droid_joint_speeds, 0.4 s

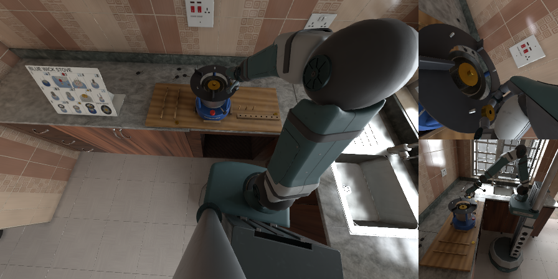R joints -19 15 121 2 -23, 553 174 273, 18 -18 -97, 79 61 3, 10, tips 17 29 107, 18 63 108, 7 44 67. Torso joints 784. Base. Head 12 67. Camera -3 185 831, 38 8 -92, 20 -98 0

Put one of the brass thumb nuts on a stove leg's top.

[-0.01, 0.01, -0.01, 0.00, 0.01, 0.93, 0.000, 0.000, 0.000, 0.000, 0.000, 0.000, 0.000, 0.000, 0.000, 0.000, 0.000, 0.000, 0.000, 0.00, 0.00]
